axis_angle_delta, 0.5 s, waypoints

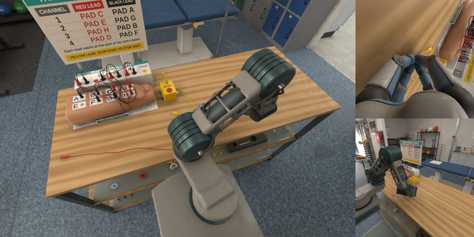R 436 -92 842, 43 68 -60, 82 -2 57, 1, tips 0 -9 161, 10 0 161, 0 11 160, -10 0 161. Base. Head -18 56. Camera 7 141 1526, 53 -17 -83, -31 -95 0

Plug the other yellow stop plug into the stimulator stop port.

position: 0.4 0.2 1.5; rotation: -0.44 0.46 -0.77 0.6; gripper: 0.2; thumb: 0.0 -0.5 -0.2; index: 0.4 0.0 -0.4; middle: 0.0 0.3 -0.3; ring: -0.4 0.0 -0.3
base: 0.0 0.0 0.0
head: 0.1 0.0
